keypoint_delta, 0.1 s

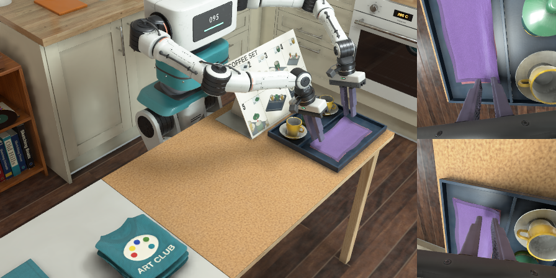R 403 1092 1452, 36 93 -2, -67 27 69, 20. L 556 1093 1612, 20 96 -19, -70 28 66, 20. Base. Camera 1931, 0 61 80, 100 -1 0

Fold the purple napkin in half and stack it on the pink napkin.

R500452500527489473473511527 L500452500472511527528489474 B500500500
